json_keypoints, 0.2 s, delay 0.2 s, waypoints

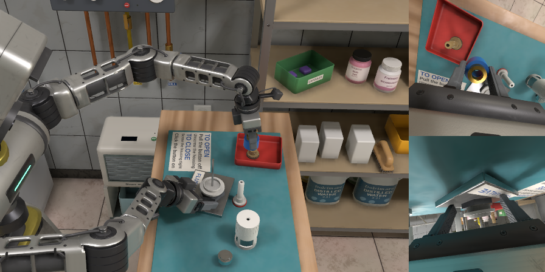R 454 247 38, 51 60 -62, -76 65 0, 88. L 575 382 148, 15 4 -99, 25 -97 0, 42. Base. Camera 584 -580 1018, -11 73 -67, 99 16 1
{"right": {"points": [392.9, 175.0, 111.7, 495.4, 211.6, 37.7, 413.4, 281.9, 37.7]}, "left": {"points": [556.7, 377.3, 266.0, 582.8, 352.1, 147.5, 567.2, 412.3, 147.6]}, "base": [0.0, 0.0, 0.000]}

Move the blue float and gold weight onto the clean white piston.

{"right": {"points": [394.3, 175.1, 91.3, 493.9, 207.5, 11.6, 412.4, 278.3, 11.7]}, "left": {"points": [546.1, 260.8, 250.2, 570.8, 236.7, 131.6, 556.2, 293.1, 131.4]}, "base": [-0.4, 0.0, 0.000]}
